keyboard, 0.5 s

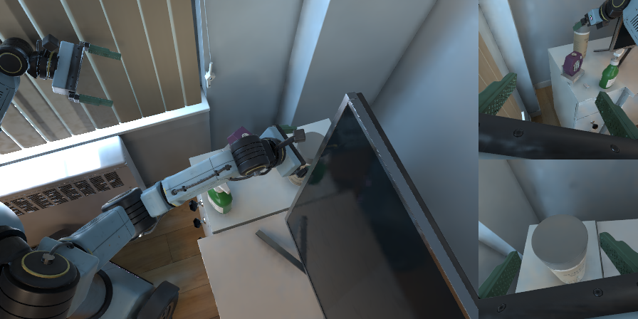R 195 841 437, 70 59 40, 49 0 -87, 110. L -279 756 571, 94 34 0, -9 25 -96, 110. Camera 1029, 3 90 43, 100 -4 0

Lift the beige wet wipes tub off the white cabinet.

R> d18 f52 w8
